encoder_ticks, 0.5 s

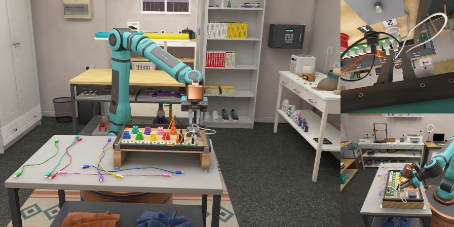R joints -70 -2 113 -58 44 82, 415 591 146, 74 30 -60, -38 92 0, 18. Camera 1610 1023 568, -87 -39 -29, -42 91 2
1251,2026,3331,1392,2550,2982,18

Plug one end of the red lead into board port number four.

1259,2041,3348,1364,2527,3017,18
